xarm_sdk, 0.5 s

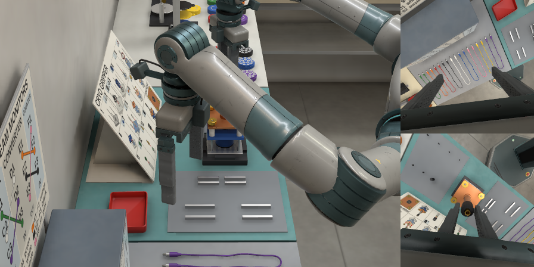R 569 -81 1039, 0 -1 -100, -75 67 0, 39. L 452 560 1212, 0 0 -100, 0 -100 0, 128. Base. Camera 105 1450 1979, 27 -77 -58, -94 -34 1
right.set_servo_cartesian([569.0, -80.7, 1039.1, -179.8, -0.2, -131.7])
right.set_gripper_position(258)
left.set_servo_cartesian([451.5, 560.3, 1211.7, 180.0, 0.1, 0.1])
left.set_gripper_position(850)
base.move(0.0, 0.0, 0.0)

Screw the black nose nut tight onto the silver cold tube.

right.set_servo_cartesian([568.7, -80.5, 1028.0, -179.8, -0.3, -135.9])
right.set_gripper_position(125)
left.set_servo_cartesian([451.4, 560.3, 1211.6, 180.0, 0.1, 0.1])
base.move(0.0, -0.1, 0.0)
